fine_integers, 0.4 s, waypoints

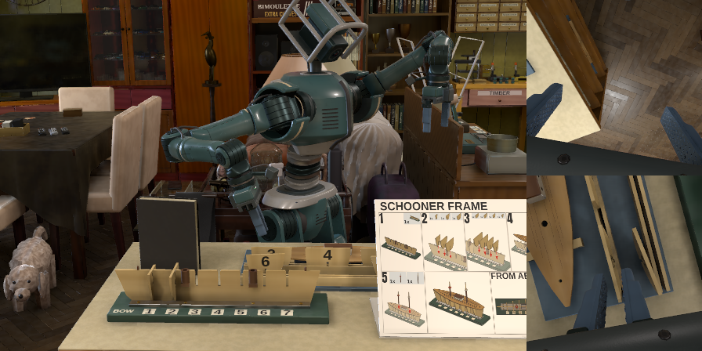R 251 -537 129, 29 20 -94, 55 -83 -1, 18. L 405 101 317, 0 0 -100, 0 100 0, 110. Base. Camera 1262 -1717 667, -63 74 -25, 76 65 -2
25075,-53705,12924,-28610,-8558,-5183,1782,40454,10057,31745,-27,31406,-3,11000,0,0,0

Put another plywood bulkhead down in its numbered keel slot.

25175,-53041,11646,-28400,-9092,-5103,1782,40458,10056,31747,-28,31407,-7,11000,6,-1,1
